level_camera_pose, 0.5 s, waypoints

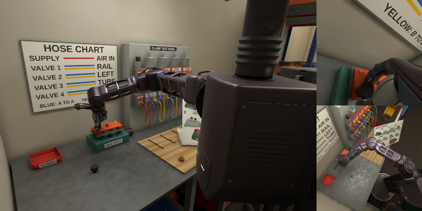R -283 373 806, 0 100 -1, -21 1 98, 37, tips 13 14 104, 20 64 105, 6 64 105, -8 34 55, -18 33 49. Base. Camera 497, 1 30 95, 100 -4 0
R429593451500600499479501598037t500500500i500500500m500500500r500500500l500500500 B500500500

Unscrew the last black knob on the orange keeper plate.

R429593452501600500548500588037
